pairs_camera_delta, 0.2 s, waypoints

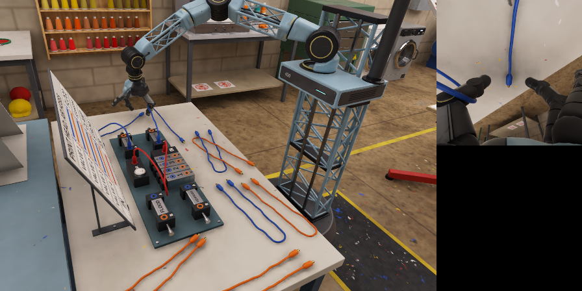R -392 -177 1519, -8 73 68, -93 -29 21, 70, tips 0 -50 171, 30 124 157, 0 44 173, -30 125 157. Base. Camera 746, 8 -84 -54

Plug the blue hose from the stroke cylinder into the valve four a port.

position x=+1 y=+0 z=-2 rotation rx=-0.1 ry=+0.0 rz=+0.0 grip=-9 thumb thumb_x=+0 thumb_y=+9 thumb_z=-4 index index_x=+0 index_y=-1 index_z=+0 middle middle_x=+0 middle_y=+0 middle_z=+0 ring ring_x=+0 ring_y=+0 ring_z=+0 | base forward=+0 left=+0 turn_left=+0.0
